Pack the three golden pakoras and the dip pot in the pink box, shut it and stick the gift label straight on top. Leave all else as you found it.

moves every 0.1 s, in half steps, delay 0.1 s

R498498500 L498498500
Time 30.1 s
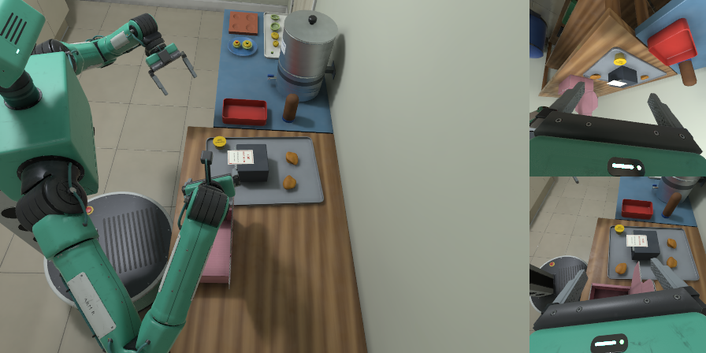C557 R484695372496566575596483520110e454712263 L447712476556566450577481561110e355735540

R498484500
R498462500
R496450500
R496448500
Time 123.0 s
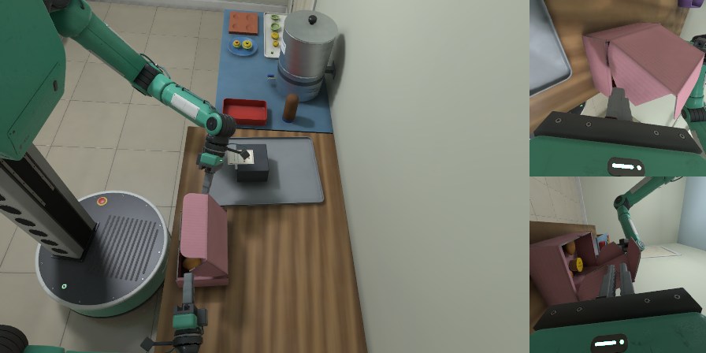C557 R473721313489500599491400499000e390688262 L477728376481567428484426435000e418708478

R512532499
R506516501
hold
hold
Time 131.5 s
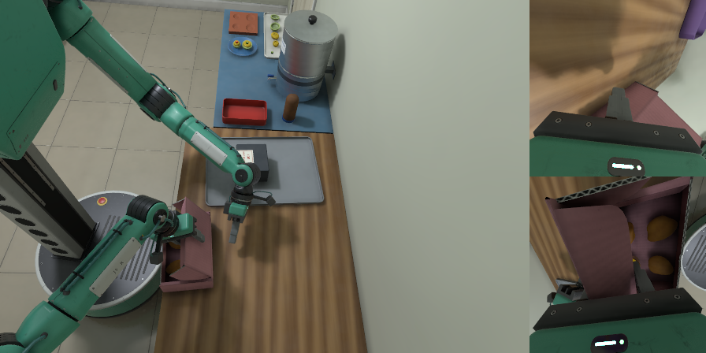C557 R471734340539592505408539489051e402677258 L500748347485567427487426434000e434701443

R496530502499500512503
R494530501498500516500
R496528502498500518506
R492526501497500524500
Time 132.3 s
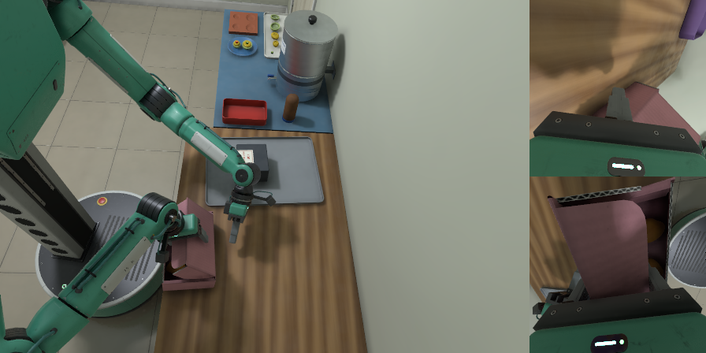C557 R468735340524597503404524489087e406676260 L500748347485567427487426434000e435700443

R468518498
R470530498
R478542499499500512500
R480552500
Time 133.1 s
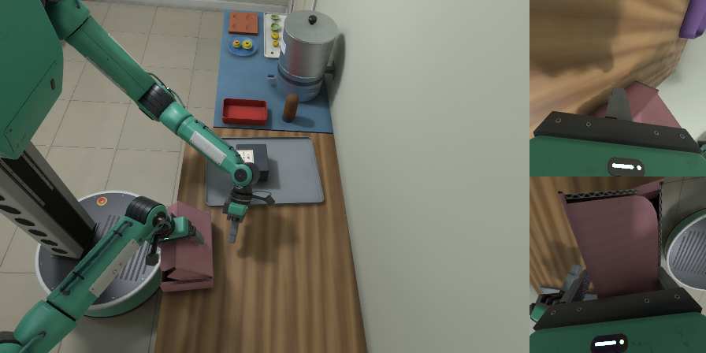C557 R465739340530595503405531489096e402678259 L500748347485567427486426434000e435700443

hold
hold
hold
hold
hold
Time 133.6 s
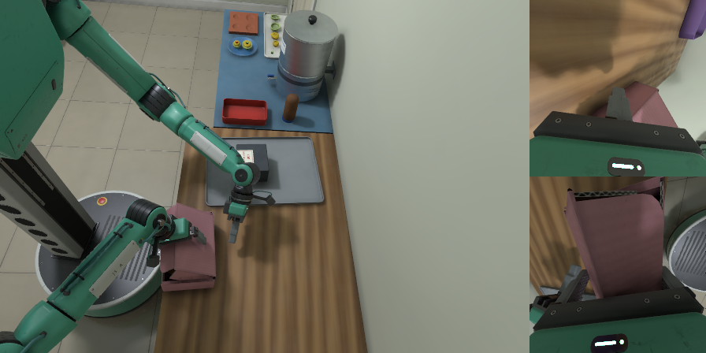C557 R465741340532595504406532489104e401679259 L500748347485567427487426434000e435700443

R482536498497500526510
R488522501498500518503
R500500500499500510500
R506486503500500504500
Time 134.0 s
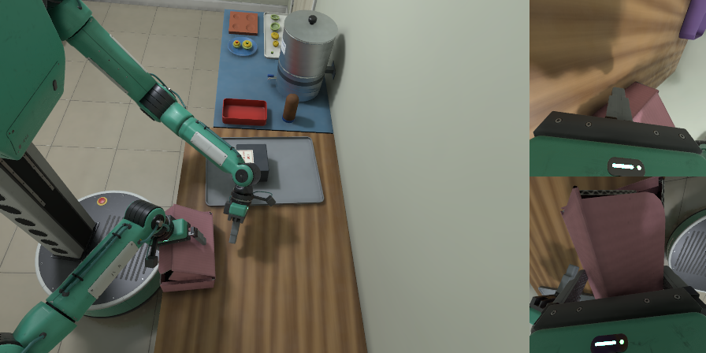C557 R464742340532595504406532489110e400679259 L500748346485567427487426434000e435701443

R516484504500500502500
R524490505
R528496505e527494511
R528498505
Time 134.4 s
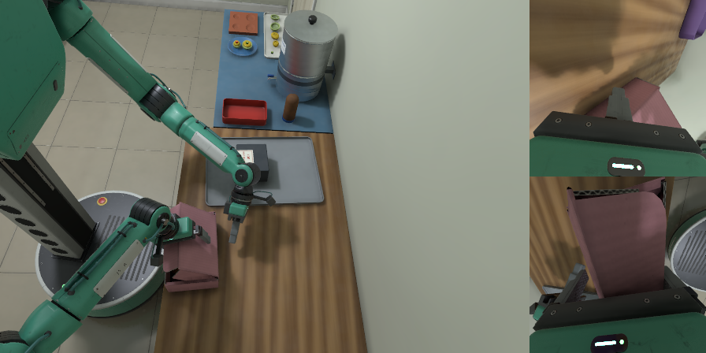C557 R468739340532595504406532489107e402679259 L500748346485567427487426434000e434701444

R528500505
R524498505
R514498504
hold
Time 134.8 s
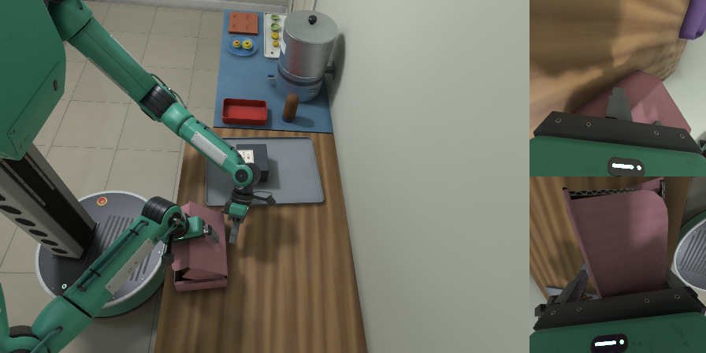C557 R474739341531595504406531489107e406678262 L500748346485567427487426434000e434701444

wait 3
R498500502
R498502502
hold
hold
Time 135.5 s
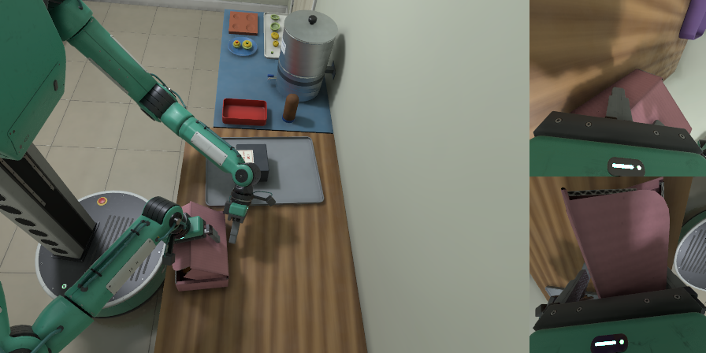C557 R474739341531595504406531489107e406678262 L500748346485567427487426434000e434701444

hold
R490490501500498500500
R480476500500498502500
R474464499
R472454499500500498500
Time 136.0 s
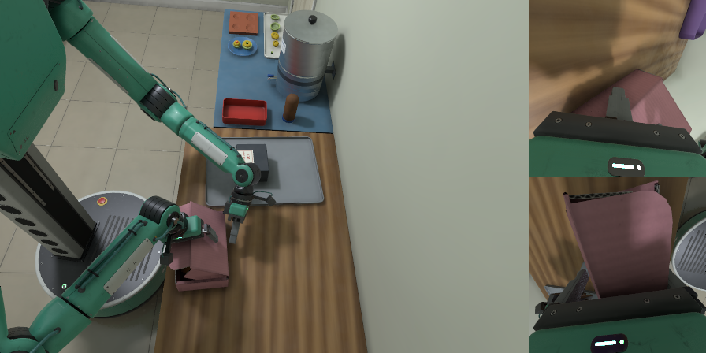C557 R472737341530595504406531488107e406677260 L500748346485567427487426434000e434701444

R470442498500500496500
R468432498500500496500
R468424500501500494500
R470422498499500494500
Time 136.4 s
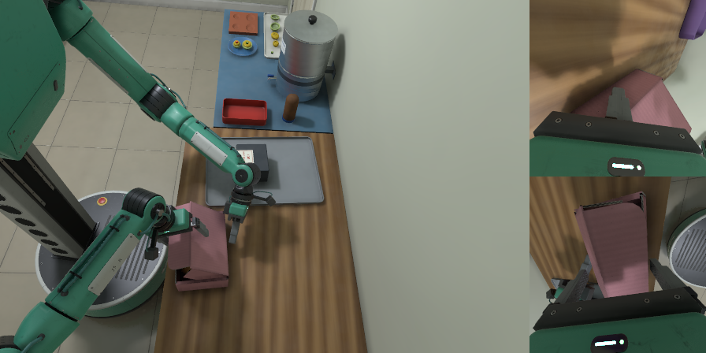C557 R466725340533594504406533489107e404673256 L500748346485567427487426434000e434701444

R476432499499500494500
R482450502500500496460
R495480505500500496460
R509506507500500496460
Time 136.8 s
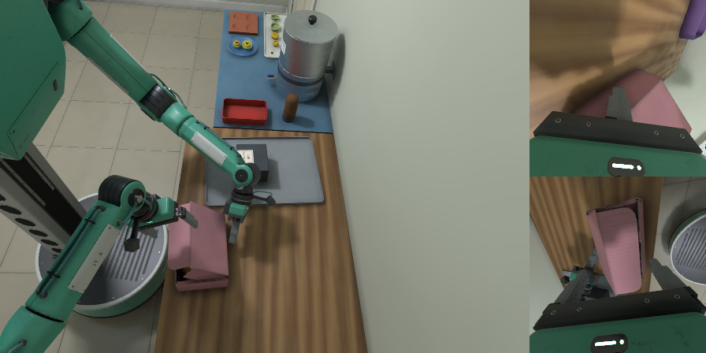C557 R461710339537593504408537489106e403669253 L500748346485567427487426434000e434701444

R513518510500500496500
R513516510500500496500
R505510507
hold
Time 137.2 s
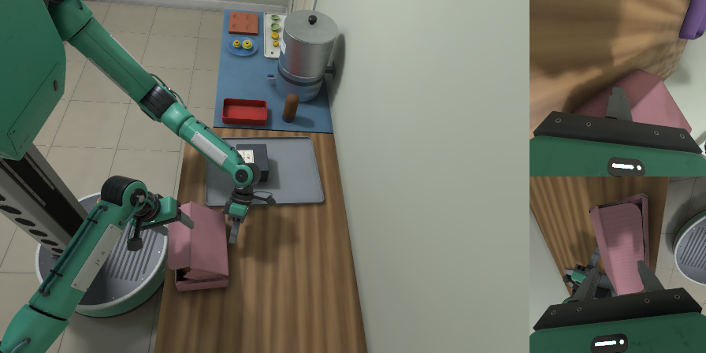C557 R464713341540592505409540489066e404670254 L500748346485567427487426434000e434701444

hold
hold
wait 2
R502506500 L494498501
R504516497 L488496501500498500500
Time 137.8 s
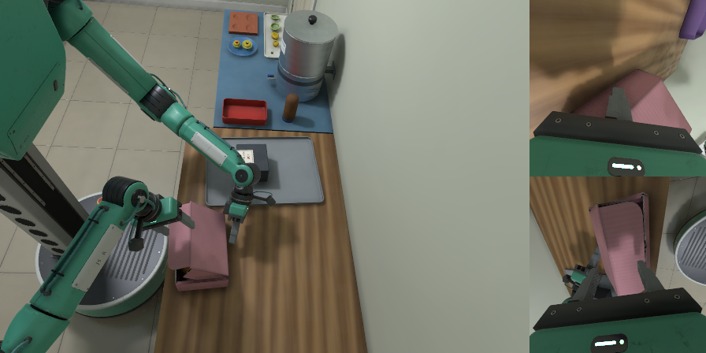C557 R464713341540592505409540489066e403671254 L500748346485567427487426434000e434701444

R504522497500500498500
R504522498
R506524501
R506526503500500500495
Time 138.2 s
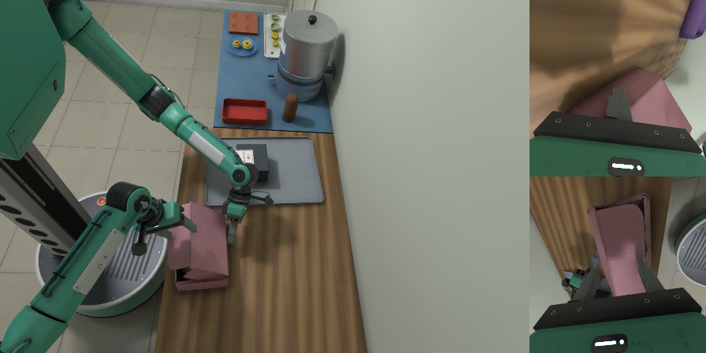C557 R465718340541591505409541489066e402672254 L499748346486567427487426434000e433702444

R508526503
R508526503500500500492 L498498502
R508528503
R508528503500500500488
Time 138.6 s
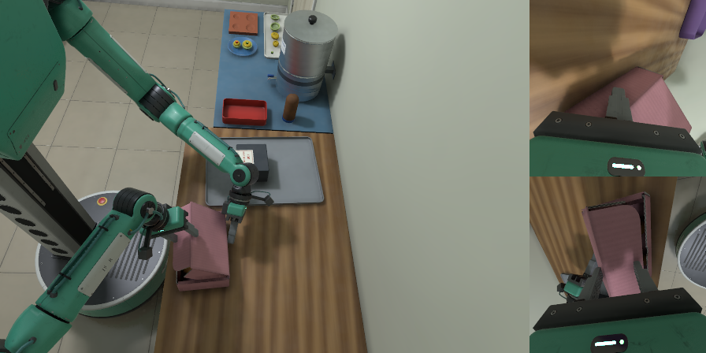C557 R467724340540591505409540489054e401674255 L499748346486567427487426434000e433702444

R506526503
R504526502
R500524502
R496522502498500502504
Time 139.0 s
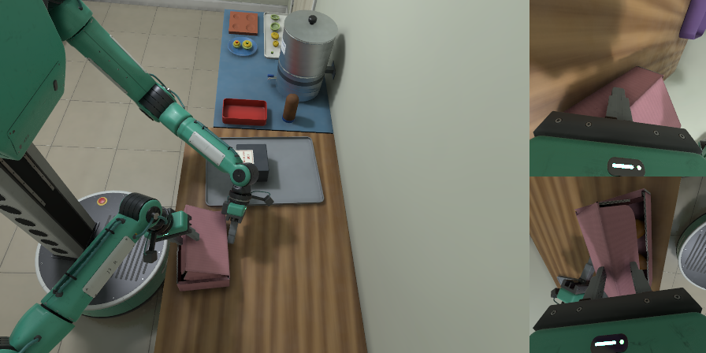C557 R468731340540592505409540489042e401676257 L499748346486567427487426434000e433702444

R496522502498500504500
R496520502499500506504
R498520502499500506500
R498518502499500506500
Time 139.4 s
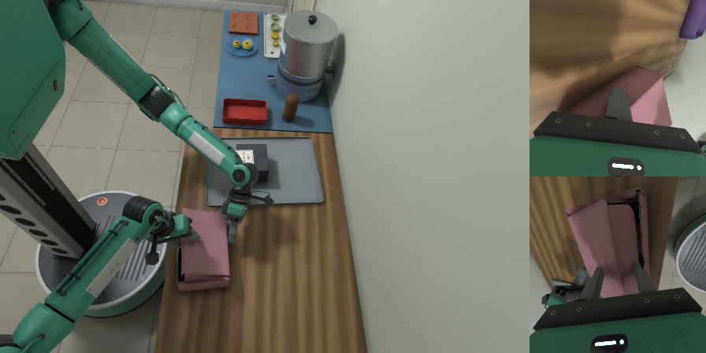C557 R467735340537593504408537489051e401677258 L499748346486567427487426434000e433702444

hold
R500502502500500502500
hold
hold
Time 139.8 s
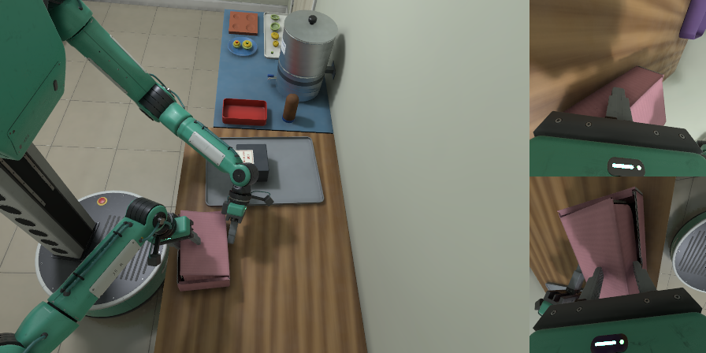C557 R467738340534594504407535488051e401678258 L499748346486567427487426434000e433702444

R498500502499500506503e512494501
R496500502499500512512
R494498501498500516500
R488496501498500520508
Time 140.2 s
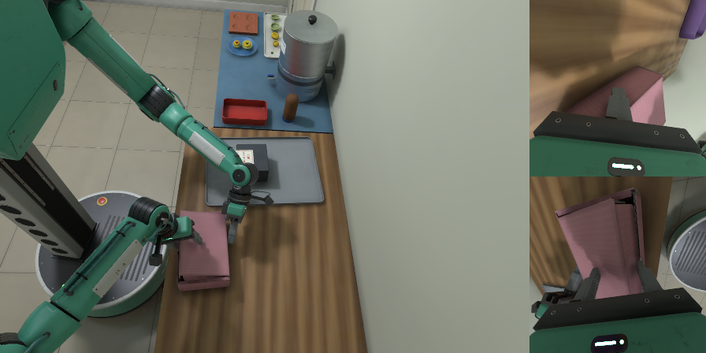C557 R467738340530595504405530488063e403677259 L499748346486567427487426434000e433702444

R484494500498500518500
R484496500499500512513
R478498499499500508500
R474500499
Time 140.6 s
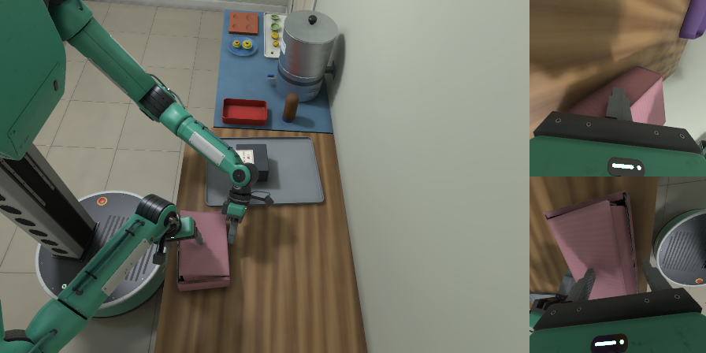C557 R464738340518598502402518488084e406676260 L499748346486567427487426434000e433702444

R480510500
R486522500
R492528501
R494528501500500498500
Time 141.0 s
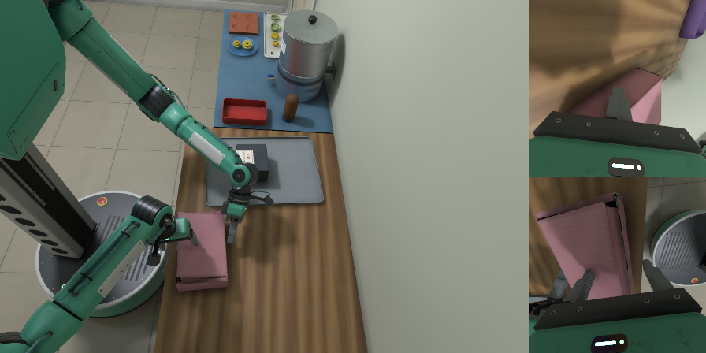C557 R460740339517599502402517488085e403677259 L499748346486567427487426434000e433702444

R496528502
R498524502
R498516502
hold
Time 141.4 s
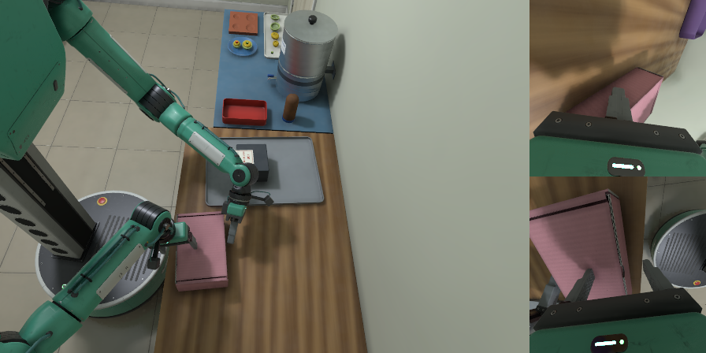C557 R460746339518598502402518488084e402679259 L499748346486567427487426434000e433702444

hold
hold
hold
R498500502 L502496504
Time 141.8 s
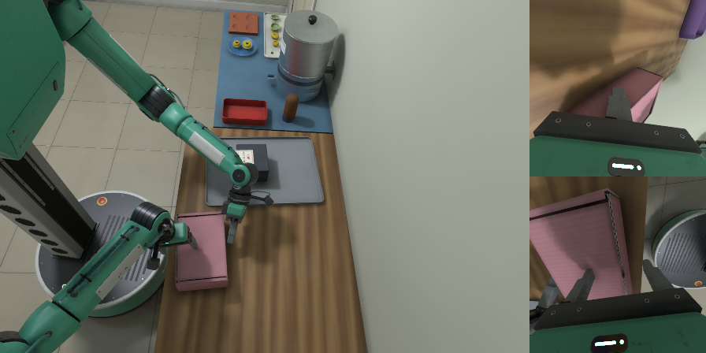C557 R460746339519598503403519488084e401679259 L499748346486567427487426434000e433702444

R494480501 L510480513
R491456505500500500468 L521458525
R500442532506502487500 L527432544500498500500
R512446566511504473500 L525414559e522486553
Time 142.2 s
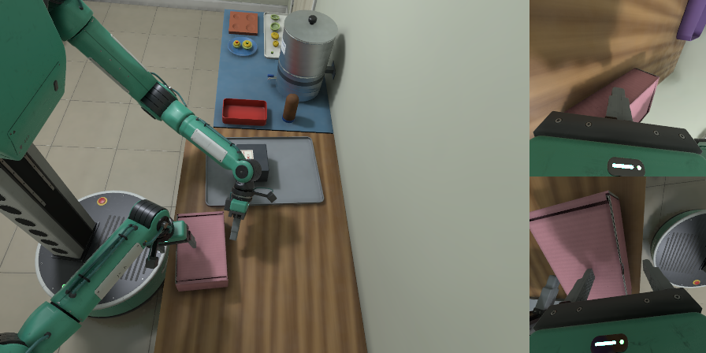C557 R459742339519598503402519488079e402678258 L502744349486567427487426434000e435701446

R526464598519508462500 L517406573498498500500e516486564
R538482619523508457500 L509404578498498500500
R539488628523508458500 L505404577500498500500
R537486625520508464500 L503412571500498500500
